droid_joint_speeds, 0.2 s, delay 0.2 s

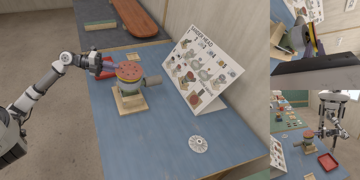R joints -65 54 66 117 66 55 -49, 720 -108 1003, 25 -96 -11, 2 -11 99, 16. Torso joints 559. Base. Camera 184 -419 1512, 64 26 -73, 40 -92 3

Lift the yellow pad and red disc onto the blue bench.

[-0.52, -0.25, -0.07, 0.25, -0.23, 0.37, 0.03, 1.00, -0.002, 0.000, 0.000, 0.00]
